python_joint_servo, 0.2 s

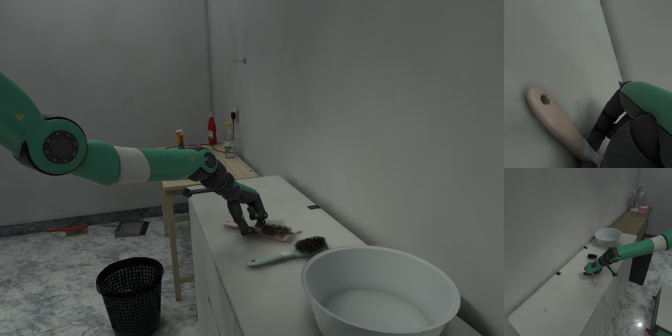R joints -33 34 43 -28 -38 -1, 750 347 5, 30 -36 -88, 76 65 0, 6, tips 24 38 133, 27 73 135, 9 55 79. Camera 466 -586 477, 27 92 -28, 96 -29 -3
arm.servo_j([-0.576, 0.596, 0.751, -0.491, -0.668, -0.017])
arm.gripper.move(0.006)
arm.move_thumb(0.024, 0.038, 0.133)
arm.move_index(0.027, 0.073, 0.135)
arm.move_middle(0.009, 0.055, 0.079)

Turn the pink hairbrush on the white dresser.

arm.servo_j([-0.575, 0.595, 0.751, -0.490, -0.668, -0.020])
arm.gripper.move(0.007)
arm.move_thumb(0.024, 0.037, 0.133)
arm.move_index(0.027, 0.074, 0.135)
arm.move_middle(0.009, 0.055, 0.080)
